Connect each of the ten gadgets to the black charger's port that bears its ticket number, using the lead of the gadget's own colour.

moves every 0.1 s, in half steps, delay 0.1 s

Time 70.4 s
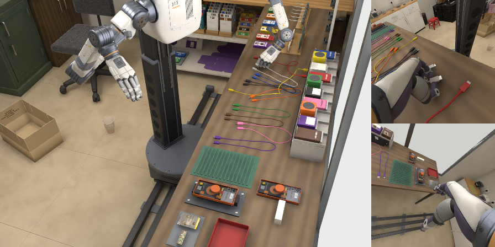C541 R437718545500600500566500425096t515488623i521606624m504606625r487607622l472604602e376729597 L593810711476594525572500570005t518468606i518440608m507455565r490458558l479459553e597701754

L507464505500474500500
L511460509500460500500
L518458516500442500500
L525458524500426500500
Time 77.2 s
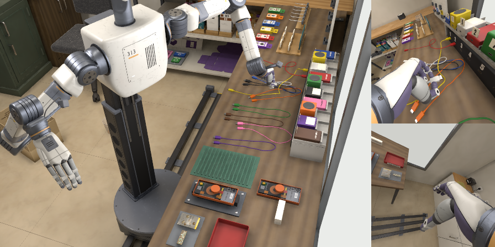C541 R400718444500600500566500425096t515488623i521606624m504606625r487607622l472604602e338729496 L598795640534594492472502404004t518468606i518441608m507455565r490458558l479459552e547692671

L568542472e539526442
L571540469t499499499i501505497l500500501e536534438
L566532472t499498499i501506496m500500499r500499499l500501500
L550520477t499497499i501507496l500500499
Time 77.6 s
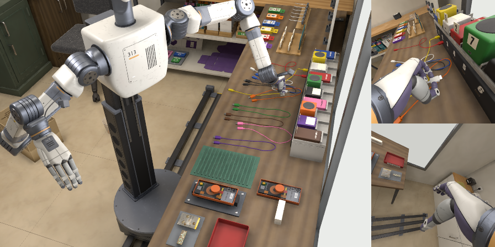C541 R400718444500600500566500425096t515488623i521606624m504606625r487607622l472604602e338729495 L611803635533594492471503404005t518468606i518441608m507455565r490458558l478459552e555697659

L537508485t499496498m500500498r500499498
L517502492t499497499i501506497l500499499
Lt499499499i501504497
Lm500500501r500500501l500500501
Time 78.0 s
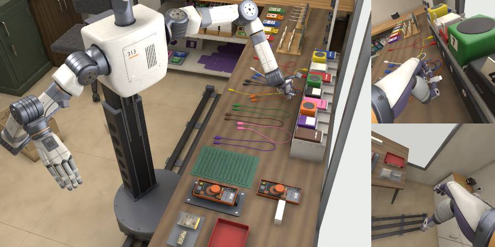C541 R400718444500600500567500425096t515488623i521606624m504606625r487607622l472604602e338729496 L618805632533594492471502404005t518468607i518441608m507455563r490457556l478458551e558700653

hold
Li501504498r500501501
hold
hold
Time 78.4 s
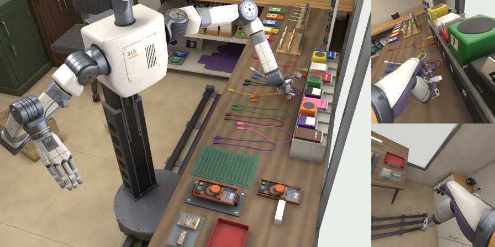C541 R400718444500600500567500425096t515488623i521606624m504606625r487607622l472604602e338729496 L618805632533594492471503404005t518468606i518441607m507455564r490457557l478459552e558700653

hold
hold
L510498497t500498499i501505498m500500501
L520498494498498498500m499500500
L525500490i501506497m500500499r499499499l501500499
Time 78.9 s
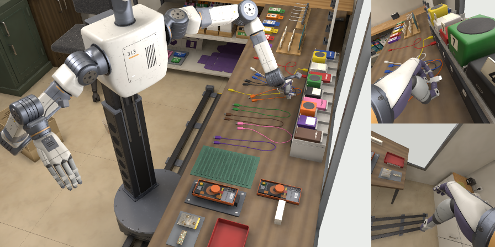C541 R400718444500600500567500425096t515488623i521606624m504606625r487607622l472604602e338729496 L618805632534594492471503404005t518468606i519441607m507455564r490458557l478459552e559700653

L525500490500498498500t500497499
L521500492
L518500494
L512500497
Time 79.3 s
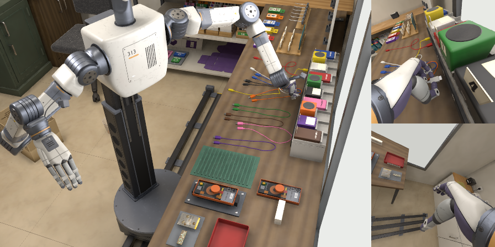C541 R400718444500600500566500425096t515488623i521606624m504606625r487607622l472604602e338729496 L623805630535593492472502404005t518468607i519441608m507455564r490457557l478459551e560701650

L508498497
L506500497
L508500495
hold
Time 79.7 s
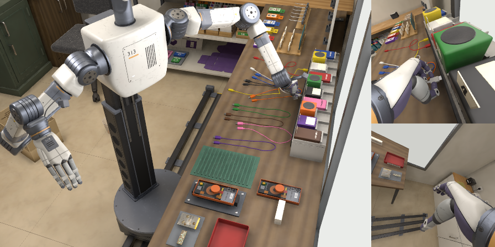C541 R400718444500600500567500425096t515488623i521606624m504606625r487607622l472604602e338729496 L625804629535593492472502404005t518468607i519441608m507455563r490457557l478459551e560702648

L504500498t501496498i501506497m500500499r500500499
Lt501495497i501507496
Lt501494497i501508496
Lt502493497i502510495
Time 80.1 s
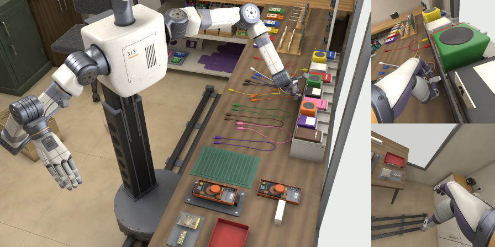C541 R400718444500600500567500425096t515488623i521606624m504606625r487607622l472604602e338729496 L625804629535593492472502404004t517467606i519441608m507455563r490457556l478459551e560702648

Lt502492496i502511494
L504500498498500500500t503486492i503516490m500500501
L504502498t503481489i503519487
L504502500496500500500
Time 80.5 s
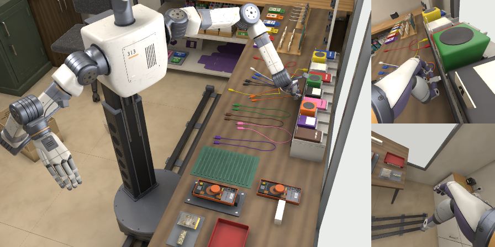C541 R400718444500600500566500425096t515488623i521606624m504606625r487607622l472604602e338729496 L625804629535593492472502404004t517468606i519441608m507455563r490457556l478459551e560702648

L504502500496502500500t503479488i504521486
L506500499496502500500m500500499
hold
L508500497
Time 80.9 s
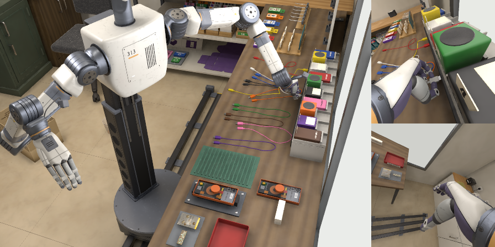C541 R400718444500600500567500425096t515488623i521606624m504606625r487607622l472604602e338729496 L626804629535593489471500404004t517468607i519441608m507455563r490457556l478459551e560702649

L510500495500498500500
L511500493
L513500493498498500500
L513500493498498502500
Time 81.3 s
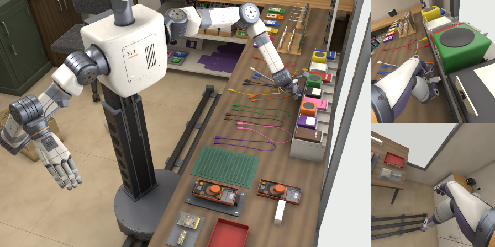C541 R400718444500600500567500425096t515488623i521606624m504606625r487607622l472604602e338729496 L626804629535593489472500404004t516467607i519441608m507455563r490457556l478459551e560702649

L513500493500498500500
L515500493500498500500
L517500490500498500500
L517500490t507480488i504521485
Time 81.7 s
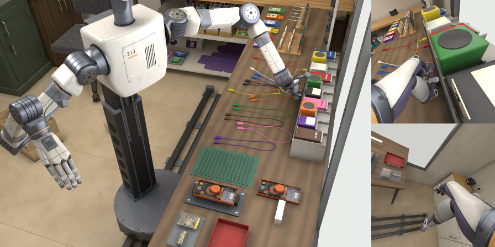C541 R399718444500600500567500425096t515488623i521606624m504606625r487607622l472604602e338729496 L627804629535593490473499404004t514467606i519441608m507455563r490457556l478459551e560702648

L515502491500498500500
L513500493
hold
hold
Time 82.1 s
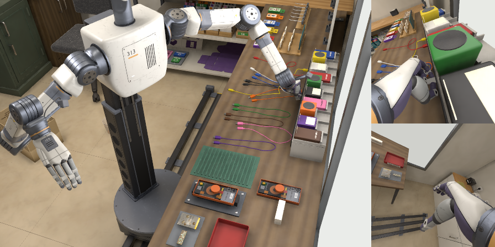C541 R400718444500600500566500425096t515488623i521606624m504606625r487607622l472604602e338729496 L628804628534593491475500403004t515467607i518441608m507455563r490457556l478459551e561703646

L508500497t506484492i504516490
L502500498t502494498i501506497
L500500500t500501500i500499500
L494500503t500504500i500497500
L484502505500504502500t500505502i500496500
